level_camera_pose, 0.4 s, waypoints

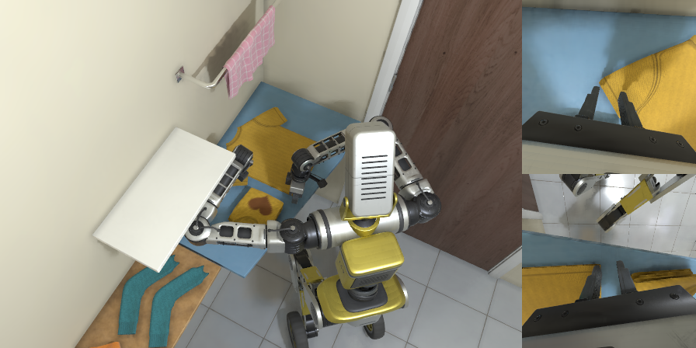R 126 1518 792, -6 99 -15, -23 -16 -96, 28. L -113 1517 862, -23 97 11, 61 6 79, 35. Base. Camera 1554, 0 86 50, 100 0 0
R531880448494599485477484404028 L472879466477597511561506579035 B500500500

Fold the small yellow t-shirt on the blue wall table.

R530883458500600500485500401036 L470882468477597512548500588040
